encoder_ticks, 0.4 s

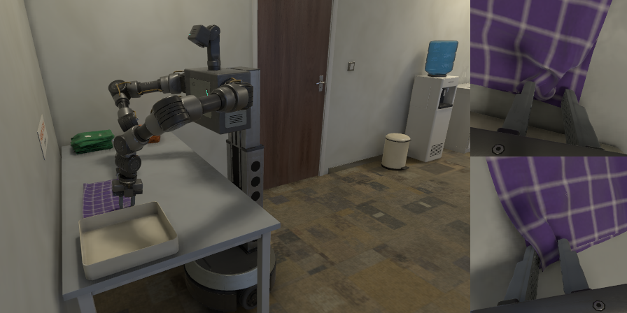R joints 87 31 -125 115 -39 -45 -102, 520 -180 808, 50 14 -85, 86 -16 48, 22. L joints 92 23 -124 88 -46 0 58, 583 181 812, 13 -14 -98, -98 12 -15, 31. Torso joints 734. Base. Camera 796 1373 1454, -49 -79 -36, -85 53 -2
3039,2395,627,3361,1602,1540,889,22,3098,2309,637,3049,1522,2046,2712,31,734,0,0,2048

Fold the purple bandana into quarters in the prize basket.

3078,2401,631,3431,1536,1544,965,22,3139,2338,660,3101,1498,2057,2730,31,734,0,0,2048
